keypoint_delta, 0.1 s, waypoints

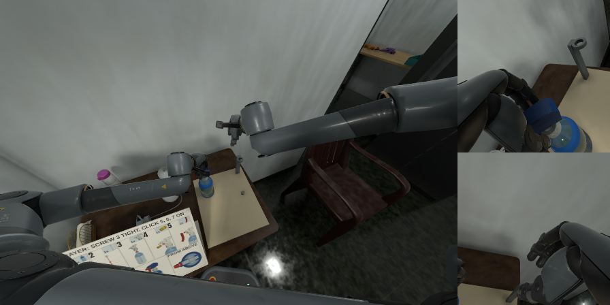R 15 408 436, -19 98 8, -3 -9 100, 36, tips 17 20 124, 26 73 125, 6 73 125, -15 73 121. L -121 583 399, 2 100 1, -17 2 -98, 48, tips 17 -15 124, 26 -79 125, 6 -80 124, -13 -40 62. Base. Head 6 49. Camera 804, 0 75 66, 100 0 0

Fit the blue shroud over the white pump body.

R500500500499500495500500504t499500500i500501501r500500500 L500500501500499494501500502t500502500i500498500m500500500r500500504 B500500500 E505497
